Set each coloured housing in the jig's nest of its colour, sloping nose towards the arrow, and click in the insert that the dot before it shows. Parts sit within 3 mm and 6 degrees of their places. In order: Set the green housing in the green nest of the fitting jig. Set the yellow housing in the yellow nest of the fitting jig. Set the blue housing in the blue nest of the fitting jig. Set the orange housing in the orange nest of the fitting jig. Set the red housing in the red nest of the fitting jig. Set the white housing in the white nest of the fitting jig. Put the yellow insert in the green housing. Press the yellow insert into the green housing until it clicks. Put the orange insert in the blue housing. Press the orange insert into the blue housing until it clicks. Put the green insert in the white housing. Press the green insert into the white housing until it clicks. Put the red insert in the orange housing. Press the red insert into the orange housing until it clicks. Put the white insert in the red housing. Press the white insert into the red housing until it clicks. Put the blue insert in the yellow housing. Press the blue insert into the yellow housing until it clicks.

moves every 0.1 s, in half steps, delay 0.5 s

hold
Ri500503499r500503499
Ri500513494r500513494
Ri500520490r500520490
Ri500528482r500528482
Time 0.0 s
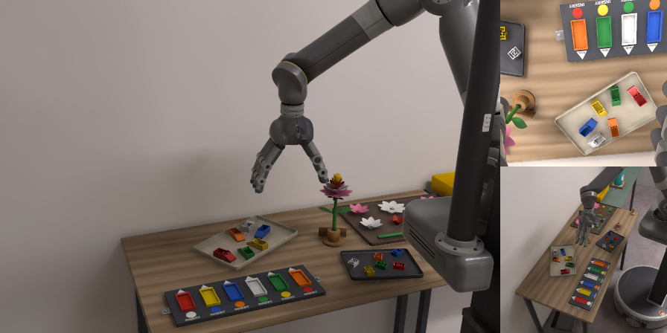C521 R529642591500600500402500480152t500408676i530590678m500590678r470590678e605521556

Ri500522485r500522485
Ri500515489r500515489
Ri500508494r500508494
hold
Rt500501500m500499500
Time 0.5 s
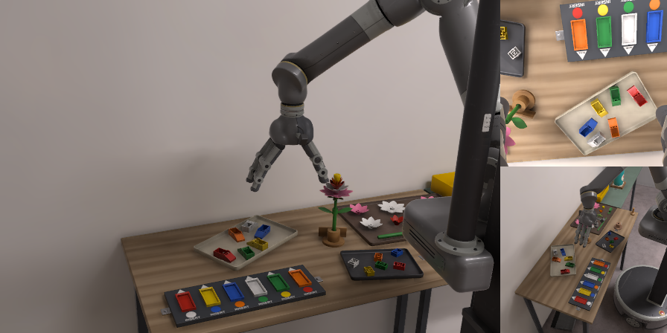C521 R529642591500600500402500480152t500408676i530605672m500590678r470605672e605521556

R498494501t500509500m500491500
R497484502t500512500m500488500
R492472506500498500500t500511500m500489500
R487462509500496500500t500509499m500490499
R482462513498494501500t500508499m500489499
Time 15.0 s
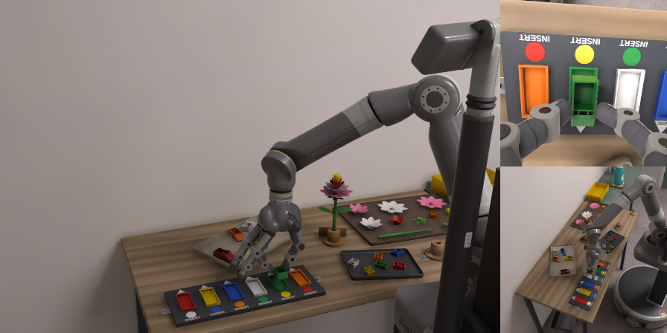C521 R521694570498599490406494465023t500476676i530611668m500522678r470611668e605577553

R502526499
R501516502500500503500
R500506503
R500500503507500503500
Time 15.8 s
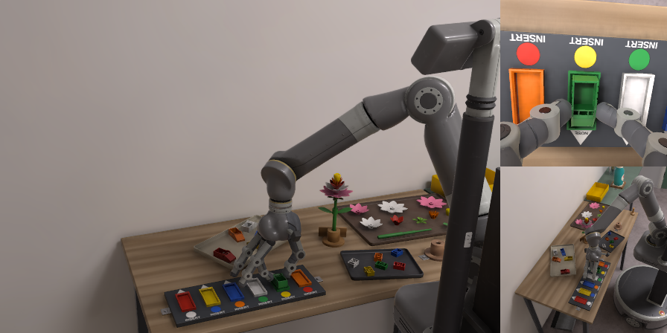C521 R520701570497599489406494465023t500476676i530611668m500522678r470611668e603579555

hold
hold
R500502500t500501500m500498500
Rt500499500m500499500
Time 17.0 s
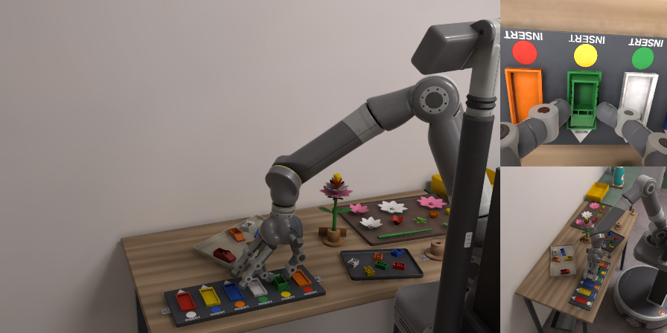C521 R520701570494600498407494465026t500474676i530611668m500524678r470611668e604577552

R501468504i500505496r500505496
R498460511500498500500
R492460530500492500500
R487470551500486500500
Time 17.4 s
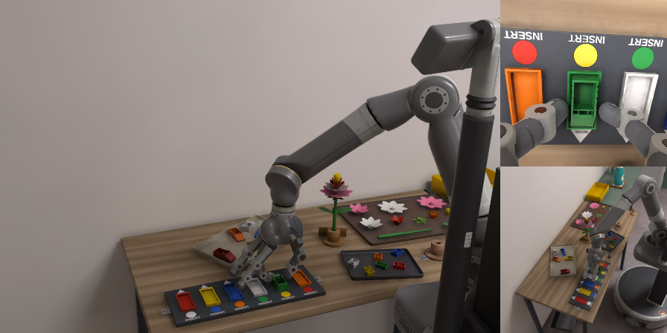C521 R520701570494600498407494465032t500471676i530616664m500527678r470616664e604577552

R482484574499480498500
R476494591499476498500
R476500601502474499500
R475502603503474500500
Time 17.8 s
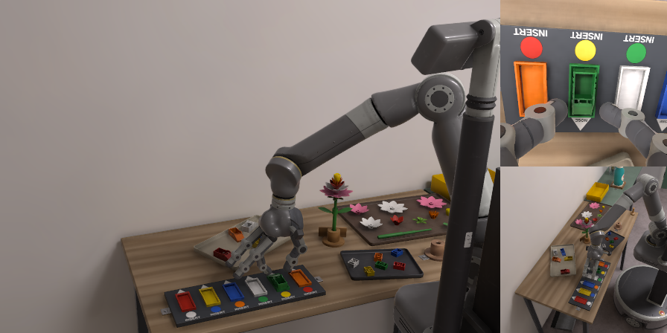C521 R520695571494600498407494464034t500471676i530624657m500528678r470624657e607576550

R474504602501474502500
R474512602500474500500
R476520593502476499500
R479526581503478500500
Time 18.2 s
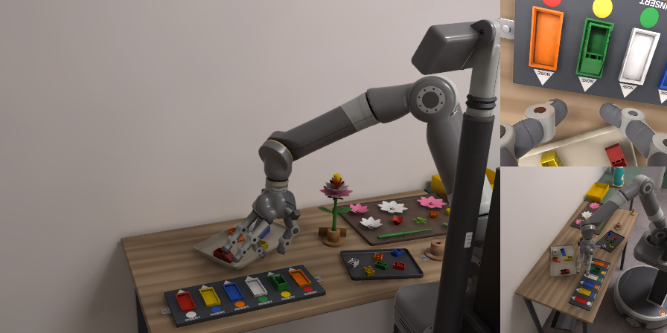C521 R516690586495600496413494451034t500470676i530624657m500528678r470624657e604580558

R486524559503484500500
R492518540503490500500
R496510518
hold
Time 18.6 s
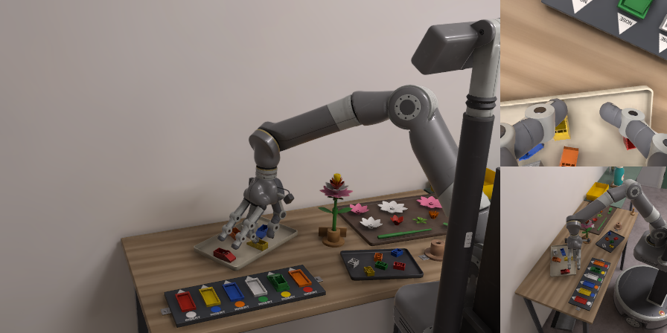C521 R511691609496600496425494434034t500470676i530624657m500528678r470624657e597589572

R500500500
hold
hold
R500510500
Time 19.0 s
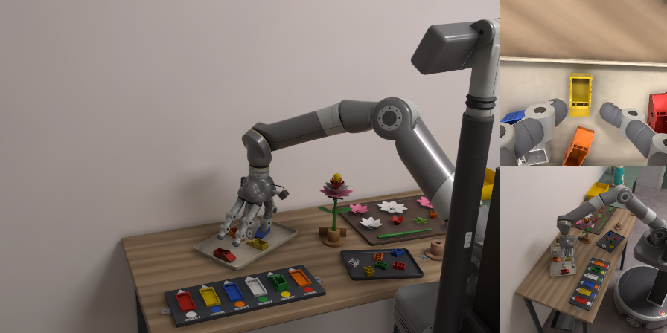C521 R507696624497600496435495424034t500470676i530624657m500528678r470624657e592598580

R500522500
R500528500
R502522499498500501500
R502514499
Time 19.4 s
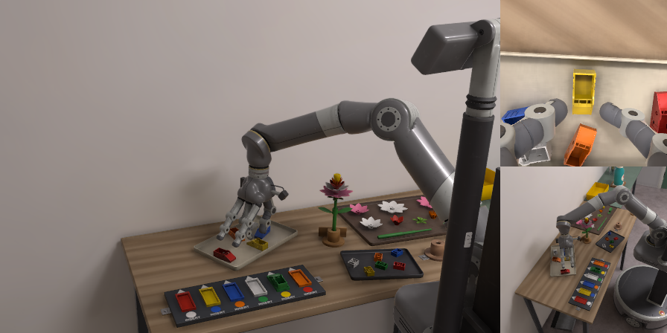C521 R507697624497600497435495424034t500470676i530624657m500528678r470624657e591599581

hold
R499500498
hold
Rt500502500m500498500
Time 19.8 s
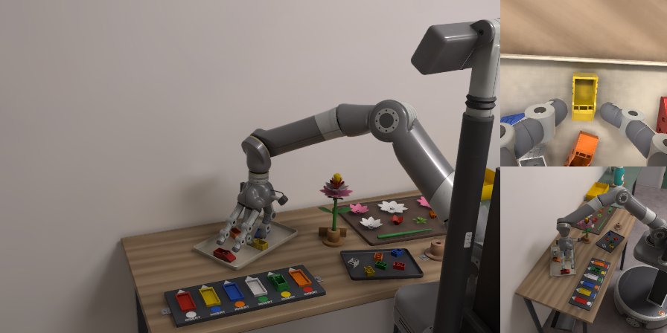C521 R507702624497600496435495424034t500470676i530624657m500528678r470624657e591600582

R500500500t500506500m500494500
R500502500
Rt500505500m500494500
Rt500503499i500499501m500496498r500499501
Rt500503499i500494505m500495498r500494505
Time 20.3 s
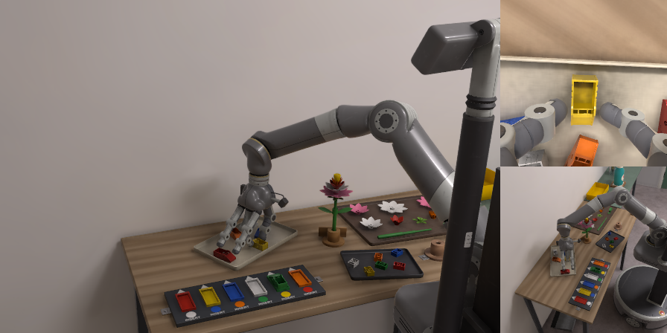C521 R507703624497600496435495424034t500470676i530624657m500528678r470624657e591600582

Rt500504499i500493506m500494498r500493506
Ri500492506r500492506
R500490500i500493505m500495499r500493505
R500478500i500494504r500494504
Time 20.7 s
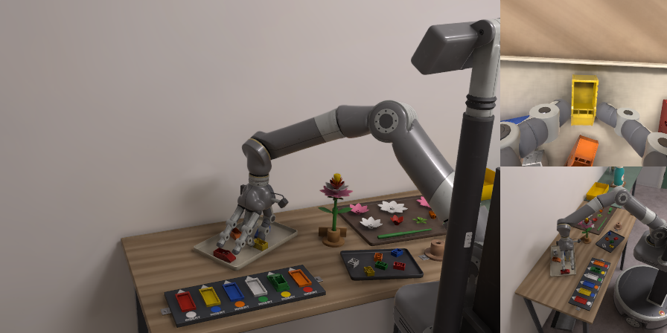C521 R507703624496600496435495424024t500475676i530624657m500523679r470624657e591600582

R499462498i500495503r500495503
R498450494
R491452477499504498500
R481464457499510498500
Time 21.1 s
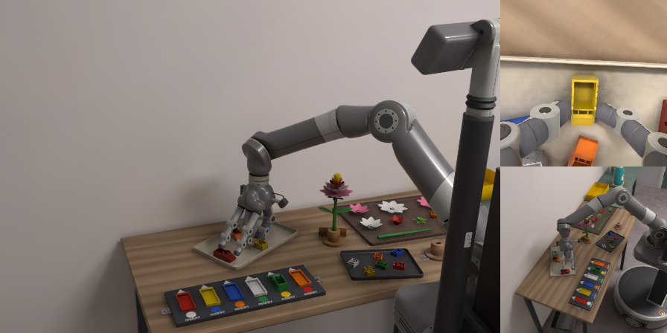C521 R507703624497600496435495424023t500476676i530617663m500522678r470617663e591600582

R469480432499516498500
R458490407498520497500
R452498392497520495500
R450502388498522497500
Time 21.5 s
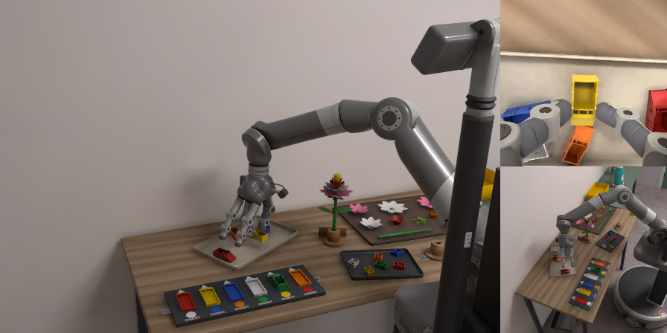C521 R506694623496600496434495425023t500476676i530611667m500522678r470611667e592598580

R450500388496524498500
R450498388496522498500
R450502388496522498500
R450506386494522499500
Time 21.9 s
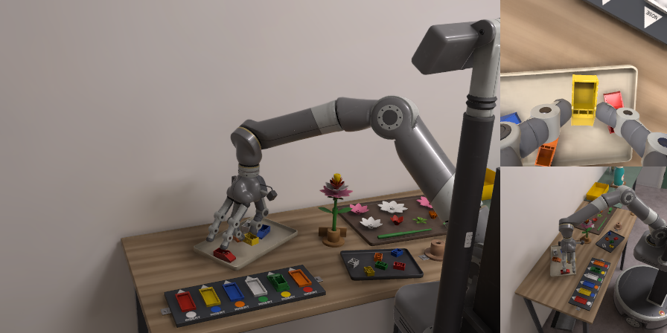C521 R498690605498600495425495434023t500476676i530611667m500522678r470611667e589595573

R455510395494520499500
R459514409497518500500
R470512433497514500500
R481510457498510501500
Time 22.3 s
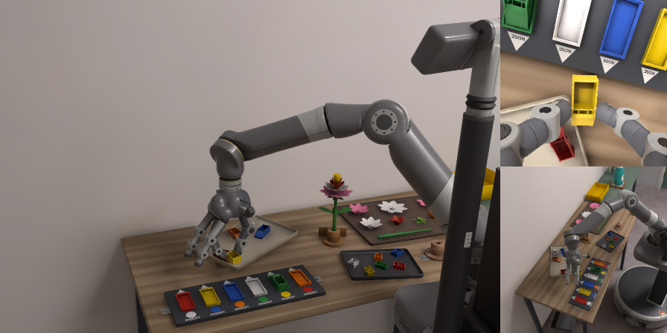C521 R487690580499600493414496448023t500476676i530611667m500522678r470611667e582595564

R492506481
R498502494498500501500
hold
hold
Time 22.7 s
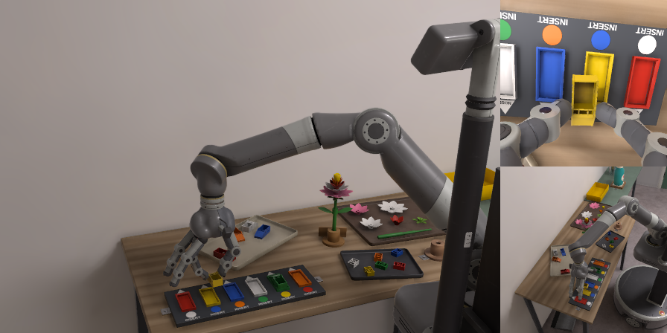C521 R478693558499600491407496462023t500476676i530611667m500522678r470611667e574597557

R500514500
R502530499
R503532500
R501520502
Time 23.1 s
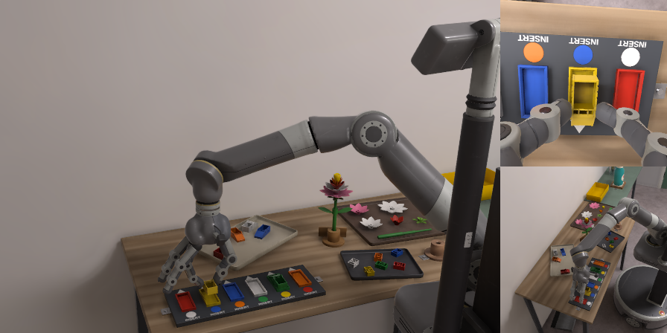C521 R476694554499599490406495465023t500476676i530611667m500522678r470611667e572599554

R500508503
R500504503503500500500
R500502497511500505500
R503502493516500506500
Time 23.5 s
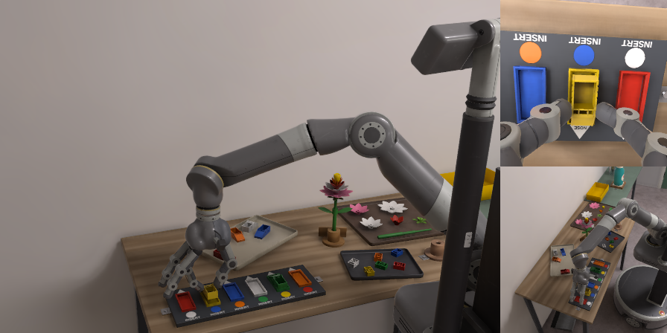C521 R476698554499599490406495465023t500476676i530611667m500522678r470611667e571599555

R502502496512500504500
hold
hold
hold
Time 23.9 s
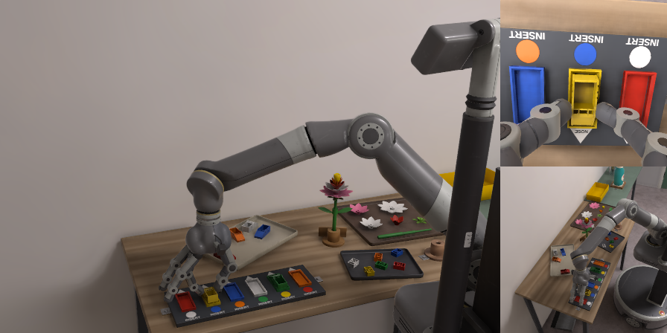C521 R476701554498600491406495465023t500476676i530611667m500522678r470611667e571600555

Rt500503499i500500501m500496499r500500501
R501502502t500501500i500500501m500499500r500500501
Rt500499500i500499500m500501500r500499500
Rt500498500i500499500m500502500r500499500
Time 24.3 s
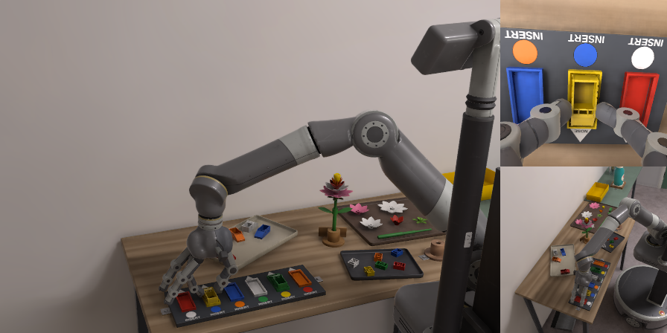C521 R476701554496600498407495465023t500476676i530611667m500522678r470611667e572598552

R500500500t500496500m500503500
Rt500495500m500504500
Ri500503498r500503498
R500496500i500509494r500509494
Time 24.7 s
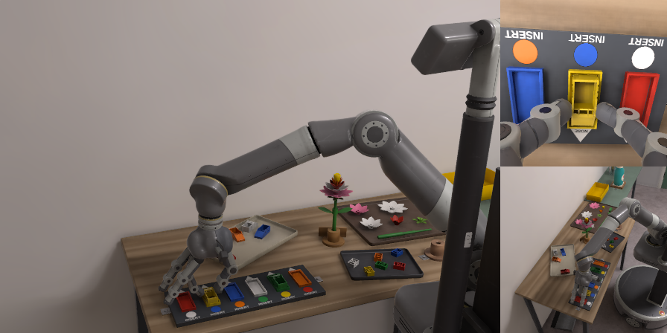C521 R476701554496600498407495465023t500476676i530611668m500523678r470611668e572598552

R500484500i500510493r500510493
R501472502500502500500i500509493r500509493
R506460508500504500500i500507495r500507495
R510458525500506500500i500505496r500505496
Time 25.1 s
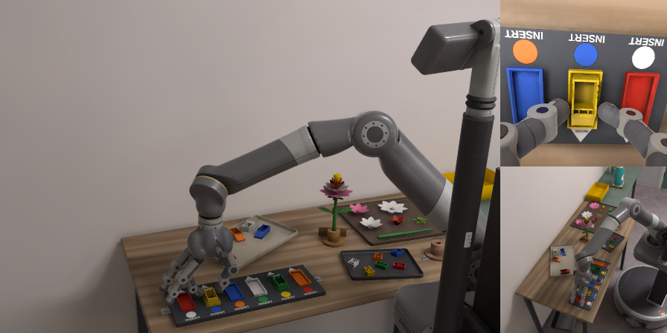C521 R476701554496600498407495465031t500472676i530610668m500526678r470610668e572598552

R520466549500512500500
R531478574500520500500
R540490597500526500500
R544498611500530500500
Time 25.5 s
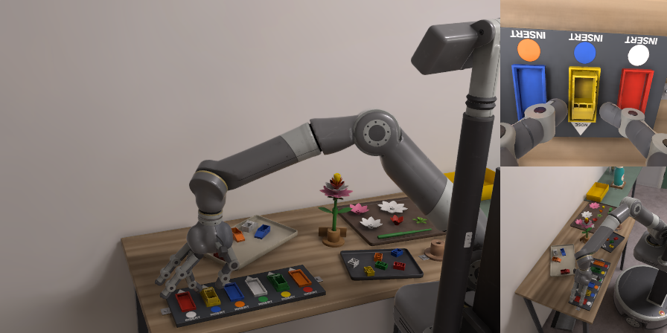C521 R476697554496600498406495466034t500470676i530620660m500527678r470620660e573597551

R548500616499530498500
R548500616499530498500
R546500617500532500500
R548500616500532500500
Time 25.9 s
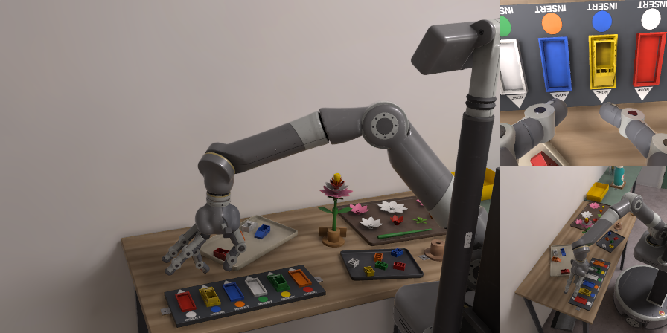C521 R481690567495600499403495477034t500470676i530624657m500528678r470624657e578593554

R547500614500530500500
R546502617502530499500
R548508616502532499500
R547516611501530502500
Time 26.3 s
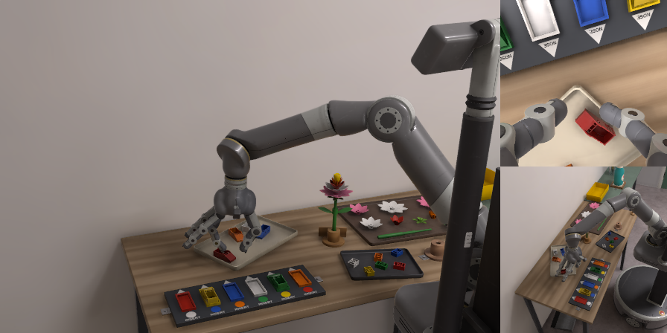C521 R492690593495600500400495501034t500470676i530624657m500528678r470624657e583592561

R541524599501526502500
R531524578500522500500
R521520554502514499500
R512514531503508500500
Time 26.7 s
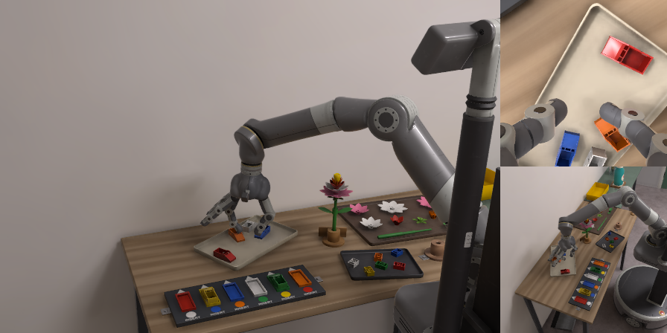C521 R502691619496600501403496525034t500470676i530624657m500528678r470624657e587594569

R505506511
hold
hold
hold
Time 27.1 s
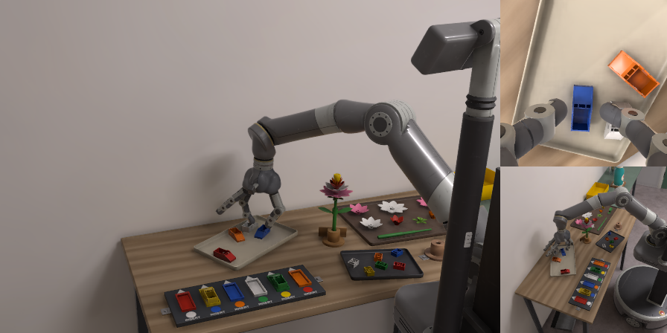C521 R510696639496600501410496543034t500470676i530624657m500528678r470624657e587599578

hold
R500514500t500501500m500499500
R500528500
R500528500
R500520497
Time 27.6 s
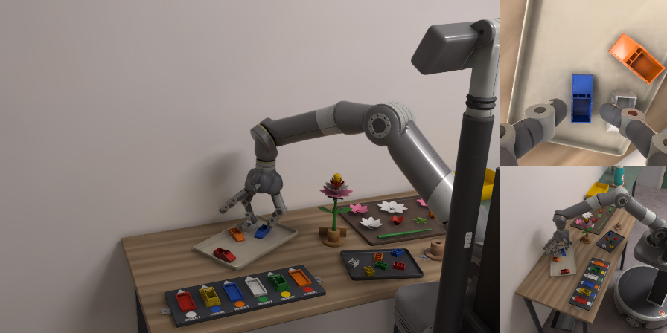C521 R511697642495600502411495545034t500470676i530624657m500528678r470624657e588600579

R500510500500500500500
R500502500
hold
hold
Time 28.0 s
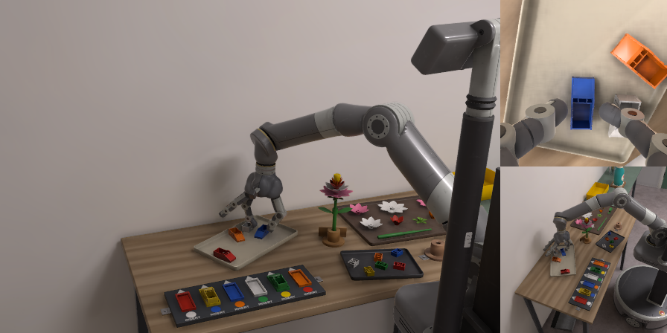C521 R511701642496600502411495545033t500471676i530624657m500527678r470624657e587601580

R500502500t500505500m500495500
Rt500506500m500494500
Rm500494500
Rt500503499i500499501m500495498r500499501
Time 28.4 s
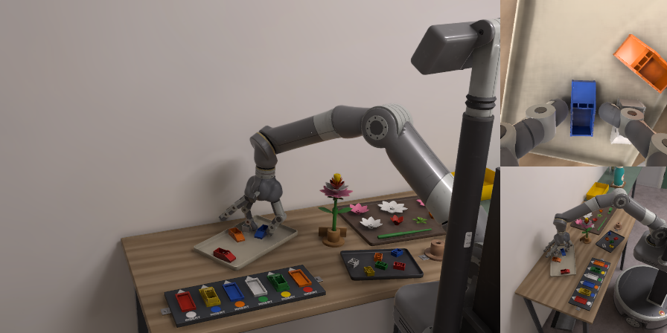C521 R511703642496600502411495545032t500471676i530624657m500527678r470624657e587602580

Rt500503499i500494505m500495498r500494505
Rt500504499i500493506m500494498r500493506
R500498500i500493506r500493506
R500488500i500493505r500493505
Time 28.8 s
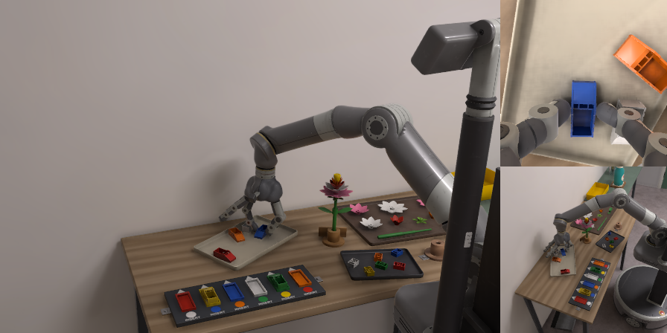C521 R511703642496600502411495545025t500475676i530624657m500523679r470624657e587602580

R500474500
R500456497500502500500
R499448491500506500500i500497502r500497502
R494456475500520500500
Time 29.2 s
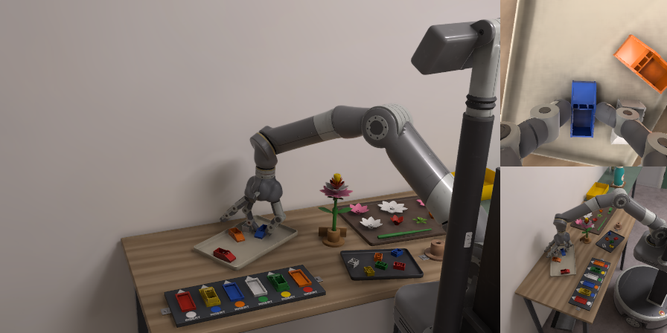C521 R511703642496600502411495545023t500476676i530619662m500522678r470619662e587602580

R489468457502536499500
R481484432500554497500
R477494413500568497500
R476500407502576496500
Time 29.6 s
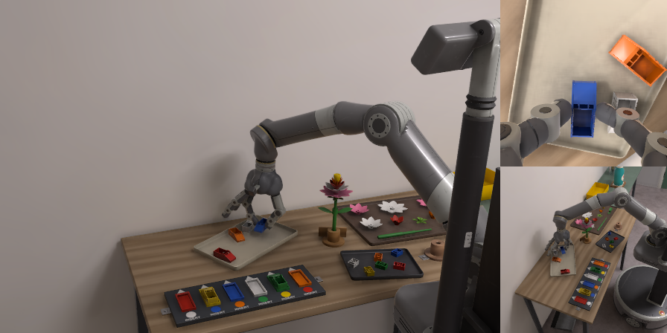C521 R511696641495600503411495546023t500476676i530613666m500522678r470613666e587600579

R476500404502578496500
R475500403500578497500
R475500403500580497500
R475498403500580497500
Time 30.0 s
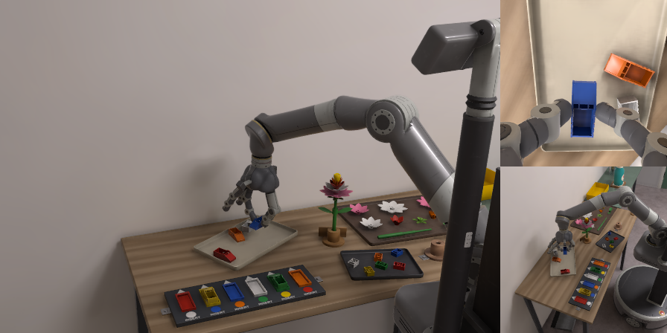C521 R508690629497600504432495573023t500476676i530611667m500522678r470611667e587595571

R475500403499580496500
R475500403498580497500
R473502404498578497500
R474502405498578497500
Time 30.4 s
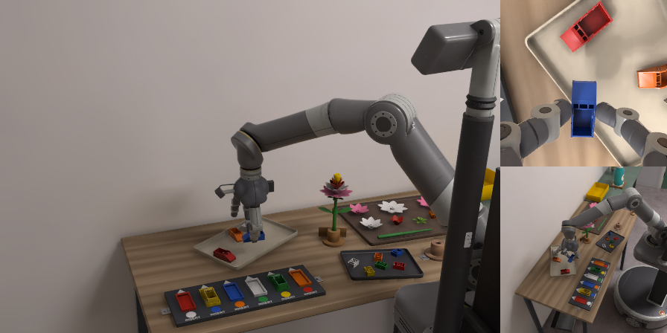C521 R503690608503600505485495599023t500476676i530611667m500522678r470611667e583591558

R474508405498578497500
R479512415499570498500e484506457
R482512427497560500500e489504461
R488510449497542500500
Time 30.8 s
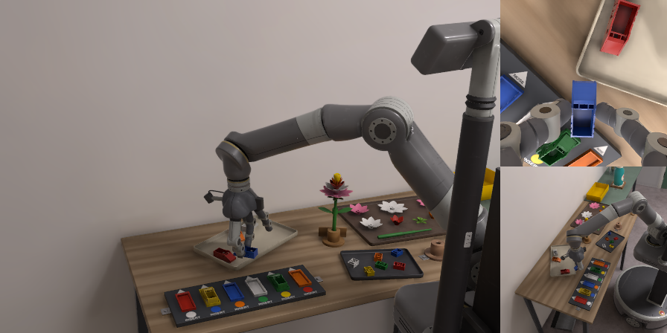C521 R497690586507600502545495589023t500476676i530611667m500522678r470611667e578590547

R494510470497524500500
R498506487498512501500
hold
hold
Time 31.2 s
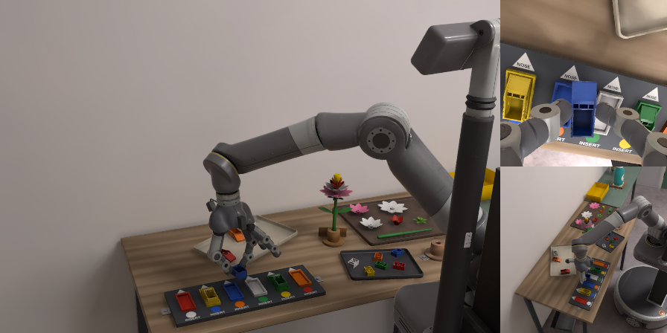C521 R492692565509600496586495551023t500476676i530611667m500522678r470611667e574592537

hold
R500516500
R500532497497500500500
R500532497
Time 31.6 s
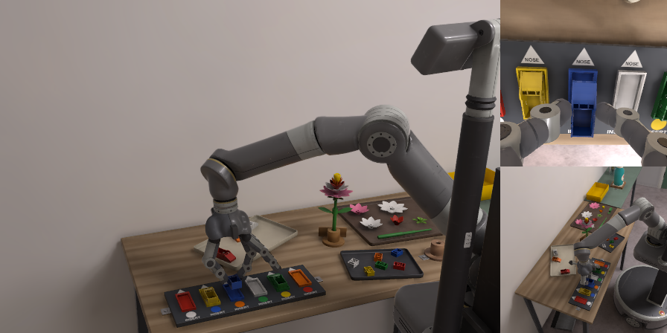C521 R491694559507599493594495535023t500476676i530611667m500522678r470611668e573592533

R498520501
R500508503
R500502503502500503500
R502502499511500505500
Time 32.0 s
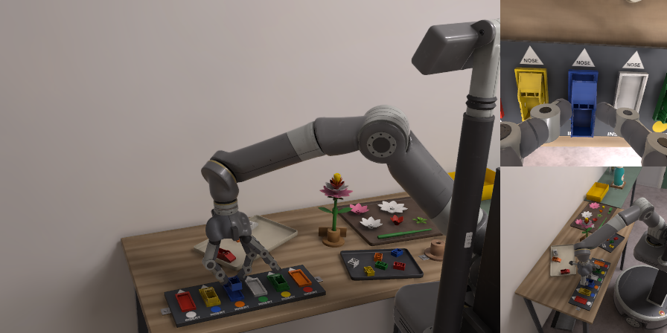C521 R491696559508599493594495535023t500476676i530611667m500522678r470611668e573592533

R504502495516500506500
hold
R502500499504500502500
hold
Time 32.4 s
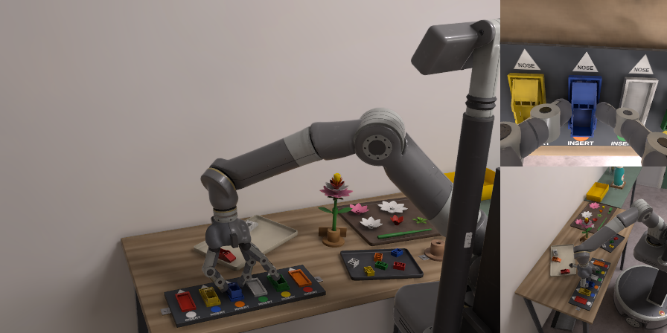C521 R490700559507599492594496535023t500476676i530611667m500522678r470611668e571594534

hold
R500500500t500503499m500496499
R500502500t500501500m500499500
Rt500499500m500501500
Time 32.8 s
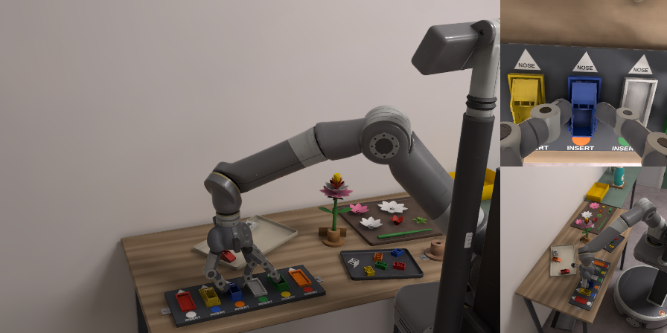C521 R491701559504600500594496535023t500476676i530611667m500522678r470611668e573592531

Rt500498500m500502500
Rt500496500m500503500
Rt500495500m500504500
Ri500507495r500507495
